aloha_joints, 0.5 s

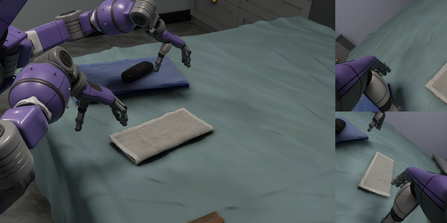R joints 148 16 -81 119 -110 78 -115, 491 115 139, 1 1 -100, 76 65 1, 96, tips 15 -11 123, 21 103 125, 4 106 125, -13 105 122. L joints 118 81 -50 98 60 -89 52, 590 504 141, 0 0 -100, -76 -65 0, 96, tips 16 11 123, 21 -106 124, 4 -106 125, -12 -104 122. Torso joints 22. Camera 875 -737 767, -19 82 -54, 97 26 5
[2.059, 1.408, -0.874, 1.717, 1.040, -1.549, 0.903, 1.00, 0.016, 0.011, 0.123, 0.021, -0.106, 0.124, 0.004, -0.106, 0.125, -0.012, -0.104, 0.122, 2.578, 0.277, -1.419, 2.069, -1.914, 1.368, -2.003, 1.00, 0.015, -0.011, 0.123, 0.021, 0.103, 0.125, 0.004, 0.106, 0.125, -0.013, 0.105, 0.122, 0.022]

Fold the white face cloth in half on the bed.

[2.062, 1.425, -0.866, 1.717, 1.054, -1.542, 0.876, 1.00, 0.016, 0.012, 0.123, 0.021, -0.106, 0.124, 0.004, -0.107, 0.125, -0.012, -0.107, 0.122, 2.586, 0.316, -1.404, 2.095, -1.894, 1.384, -2.001, 1.00, 0.015, -0.012, 0.124, 0.021, 0.105, 0.124, 0.004, 0.107, 0.125, -0.013, 0.106, 0.122, 0.022]
